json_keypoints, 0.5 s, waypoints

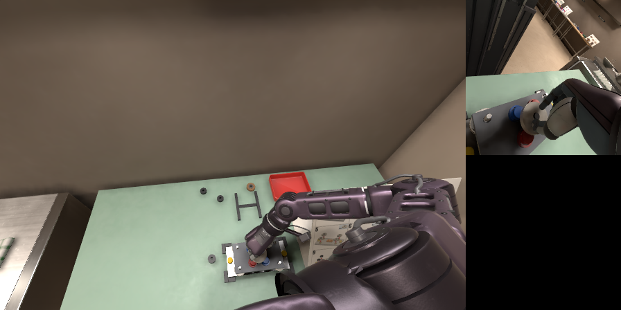R 231 -176 77, 0 0 -100, -21 98 0, 9, tips 13 24 103, 14 56 104, 6 36 59, -8 34 53, -18 33 48. Base. Camera 116 -35 760, 56 -27 -78, -44 -90 0
{"arm": {"points": [231.0, -176.4, 197.1, 234.2, -190.6, 77.1, 228.2, -162.1, 77.1], "thumb": [13.2, 24.4, 103.1], "index": [13.9, 56.3, 103.9], "middle": [5.7, 36.0, 59.3], "ring": [-8.2, 33.6, 52.7], "little": [-18.0, 33.4, 47.9]}, "base": [0.0, 0.0, 0.000]}

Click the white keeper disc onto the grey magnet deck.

{"arm": {"points": [243.4, -178.4, 218.2, 249.1, -212.2, 98.4, 237.8, -145.7, 98.0], "thumb": [12.6, -1.5, 104.1], "index": [13.1, 75.3, 105.3], "middle": [4.7, 36.5, 62.9], "ring": [-8.2, 33.3, 55.4], "little": [-18.1, 33.4, 49.5]}, "base": [-0.1, -0.1, 0.000]}
